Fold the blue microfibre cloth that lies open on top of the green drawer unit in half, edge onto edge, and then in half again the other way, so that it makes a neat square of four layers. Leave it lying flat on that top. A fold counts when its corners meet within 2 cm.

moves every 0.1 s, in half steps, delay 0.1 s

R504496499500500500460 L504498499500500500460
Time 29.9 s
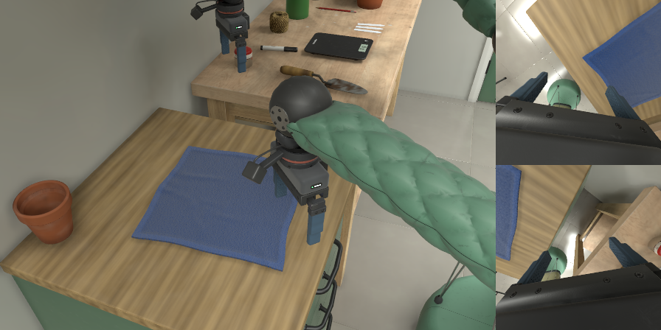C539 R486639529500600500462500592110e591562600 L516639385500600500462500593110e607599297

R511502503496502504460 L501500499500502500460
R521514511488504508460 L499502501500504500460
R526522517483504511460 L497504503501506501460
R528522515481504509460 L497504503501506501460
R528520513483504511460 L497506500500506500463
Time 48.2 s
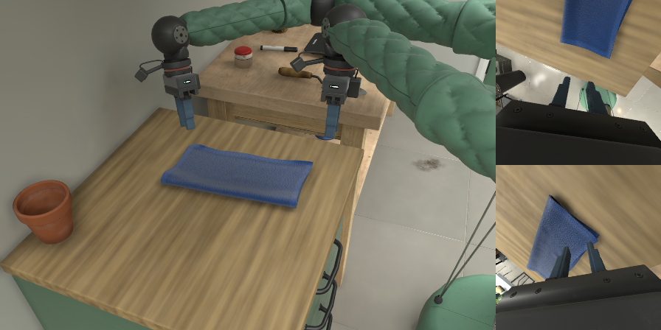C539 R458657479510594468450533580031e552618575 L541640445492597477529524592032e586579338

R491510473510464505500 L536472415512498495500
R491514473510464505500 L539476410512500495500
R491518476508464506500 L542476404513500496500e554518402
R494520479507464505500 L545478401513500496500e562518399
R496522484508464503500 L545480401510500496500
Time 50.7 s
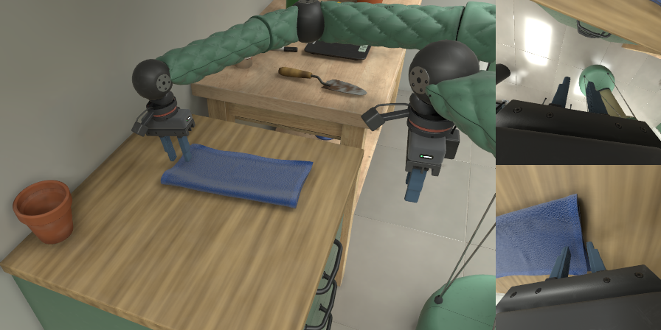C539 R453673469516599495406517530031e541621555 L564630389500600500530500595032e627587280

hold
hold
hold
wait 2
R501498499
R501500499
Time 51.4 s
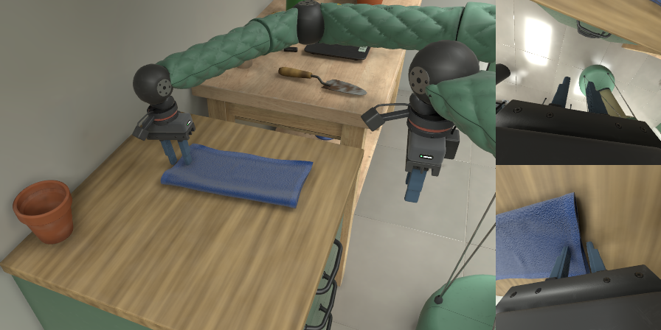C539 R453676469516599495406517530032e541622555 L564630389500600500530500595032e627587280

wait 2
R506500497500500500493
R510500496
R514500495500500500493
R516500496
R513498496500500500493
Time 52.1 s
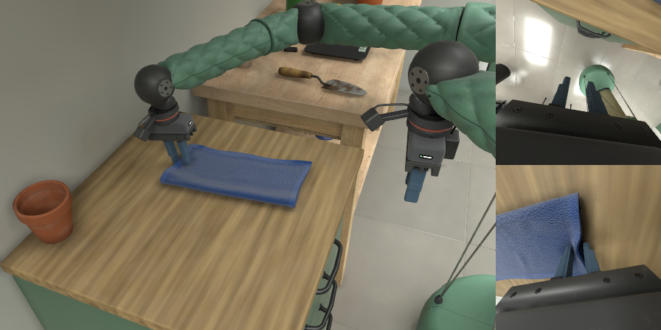C539 R454676468516599495406517530020e541622556 L564630389500600500530500595032e627588280

R513500496
R509500498500500500495
hold
R503500497500498500497
R503500497
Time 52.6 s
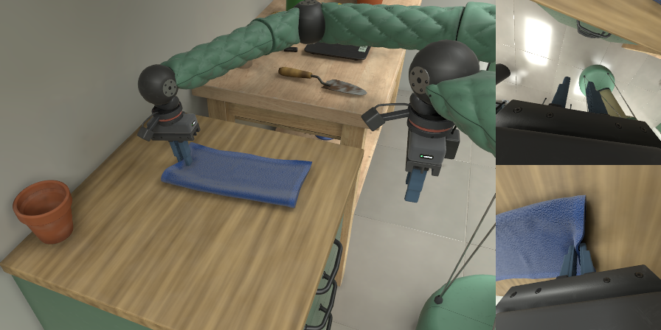C539 R456676468516599495406517530008e541622557 L564630389500600500530500595032e627588280

hold
hold
R510484496501502504497
R521466494502502509500e501484504
R536442489505502514500
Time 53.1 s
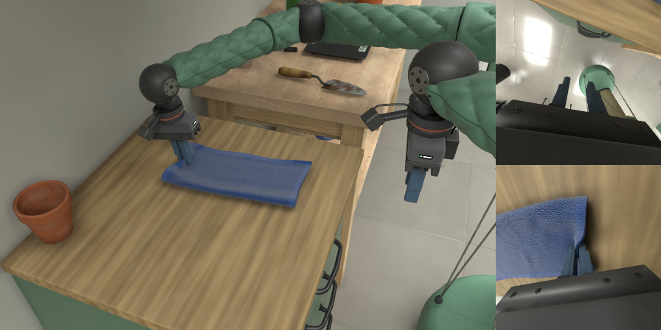C539 R457674468515599495406516530006e542622557 L564630389500600500530500595032e627588280

R549424485506504519504
R562420481506504521500
R569430480506504519500
R572440478506504519500
R578450475506506519500
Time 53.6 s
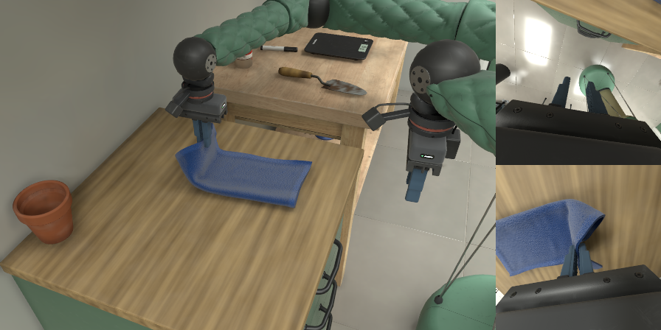C539 R471657463498600501406498533006e546615565 L564630389500600500530500595032e627588280

R583462475506506519500
R587470474509504519500e501484501
R590484471509504519500
R590498471508504520500
R587516474506504519500
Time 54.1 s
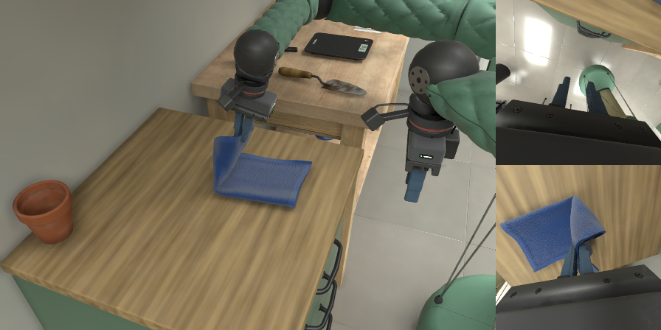C539 R494650456479598508410478537006e548610570 L564630389500600500530500595032e627588280

R583528475508504517500
R578540475509506519500
R572548478509506519500
R566560480509504519500e482520465
R556564481509504519500
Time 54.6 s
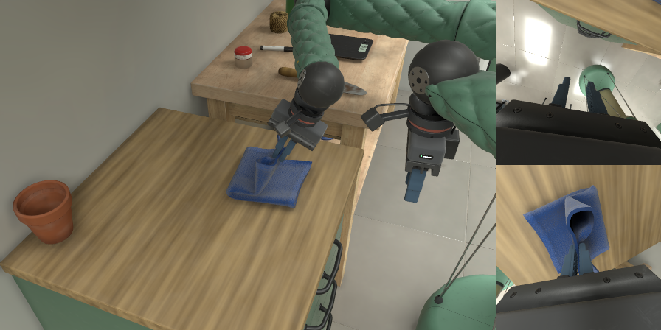C539 R514661450463591517417460538006e547613567 L564630389500600500530500595032e627588280

R540552488508504514500
R524534494505502509500
R511512498
R504502499500500503500
hold
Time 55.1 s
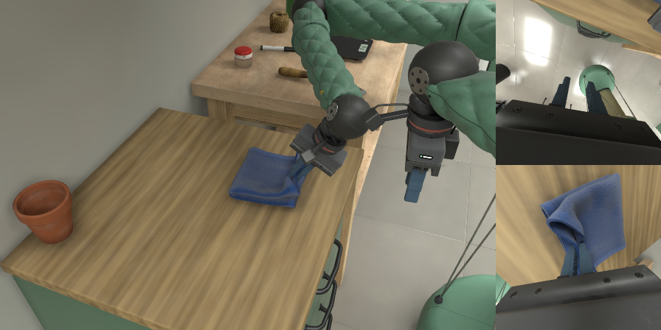C539 R521671448455587522422450538006e544618562 L564630389500600500530500595032e627588280

hold
hold
R504494499501500499527
R504492499
R509490498
R513488496
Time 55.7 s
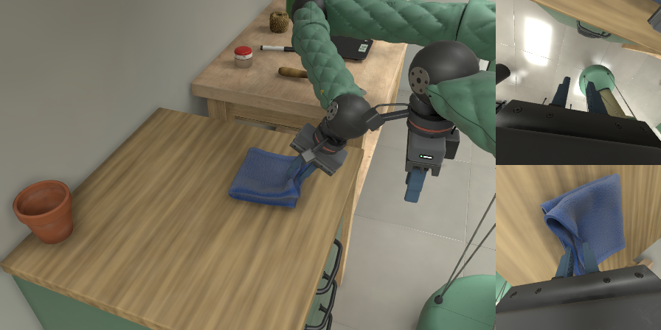C539 R521671448455587522422450537018e543617561 L564630389500600500530500595032e627588280

R523480492
R533472489
R540458488e490476480 Le497508500
R535448485499500499500e490450480 Le496508501
R507458478495500491500e492460483
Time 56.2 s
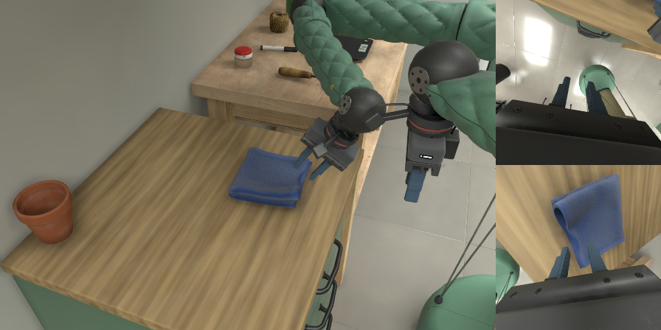C539 R528665446455587522422450537033e542614559 L564630389500600500530500595032e627588280

R480476469490500480500e493486487 Le494508503
R463494466488500473500e493506487
R462502464487500471500e492512483
R466510466486500472500
R472518469486500472500
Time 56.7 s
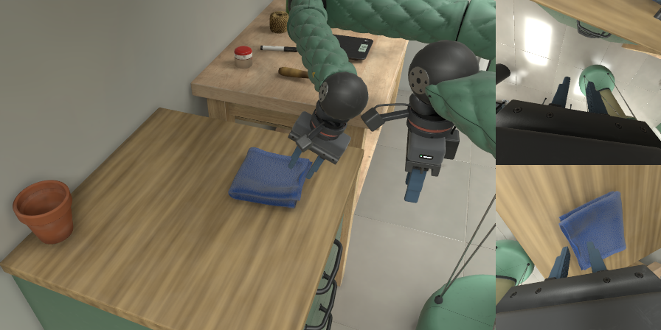C539 R524660439469594515415465540033e541609556 L564630389500600500530500595032e626588280

R478530476487500474500
R482538481487500474500
R489540488490500477500
R495536494491500481500
R500526497
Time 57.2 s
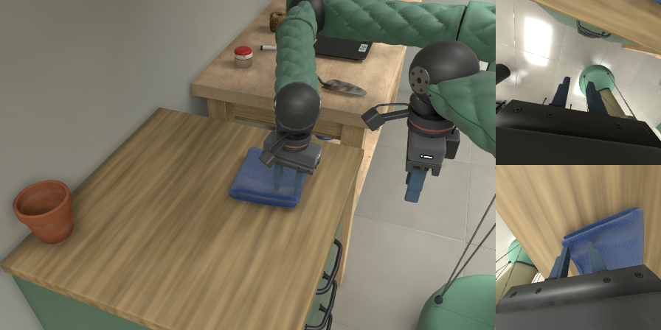C539 R516669432496600503410495543033e540617555 L564630389500600500530500595032e627588280

R503516500
R504506499
R503500497500500500500
hold
hold
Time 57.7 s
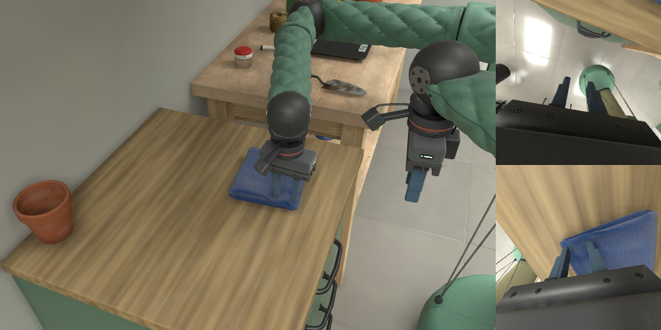C539 R516673432500600500410500543033e541620556 L564630389500600500530500595032e627588280

R504472499
R507442499e495478488
R513414496e493466487
R521400494e492462486
R534396490e492464483
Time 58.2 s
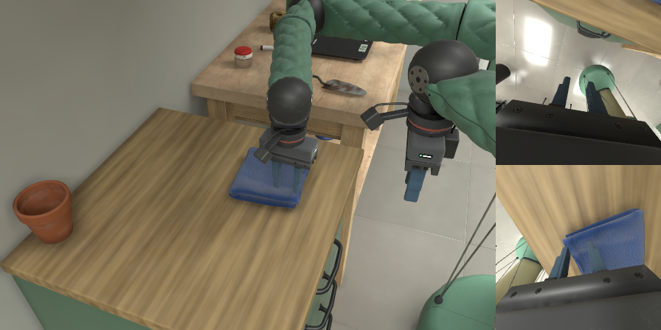C539 R517663432500600500410500543033e540614556 L564629389500600500530500595032e627587280

R542398486e491462478
R543428488
R536452489
R521478494
hold
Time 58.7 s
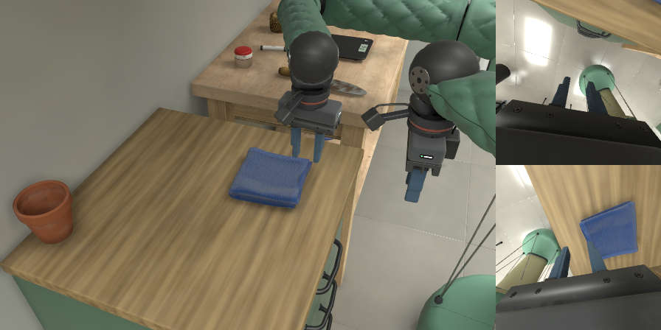C539 R526642429500600500410500543033e539606553 L564630389500600500530500595032e626588280

hold
hold
hold
hold
R504496496
hold
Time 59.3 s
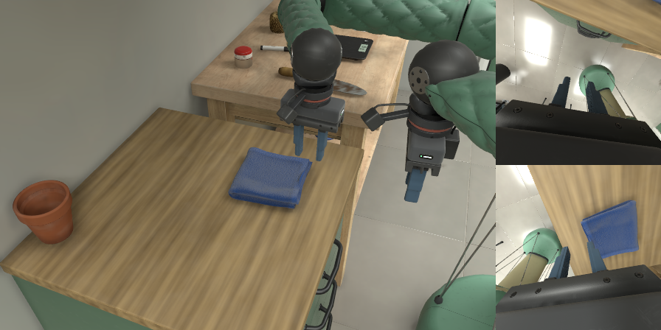C539 R527641429500600500410500543033e539605553 L564630389500600500530500595032e627588280

hold
hold
hold
hold
hold
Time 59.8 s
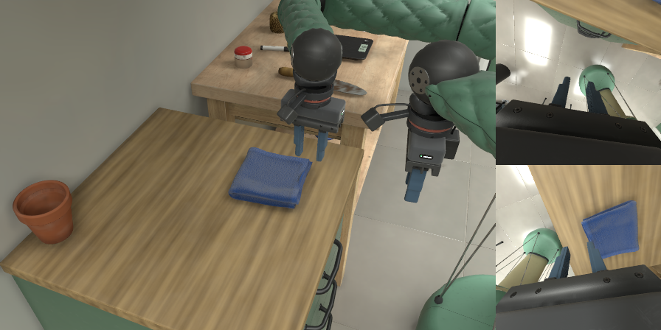C539 R527641429500600500410500543033e539605552 L564630389500600500530500595032e627588280

hold
hold
hold
hold
hold
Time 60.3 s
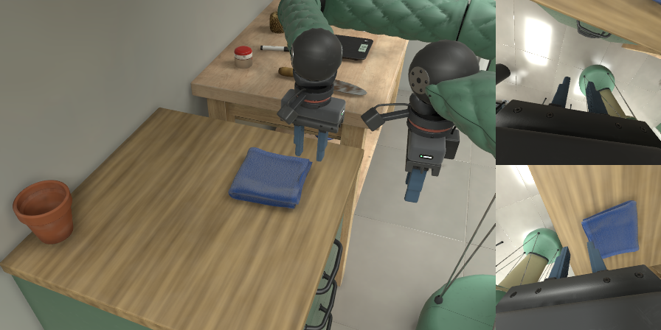C539 R527641429500600500410500543033e539605552 L564630389500600500530500595032e627588280

done
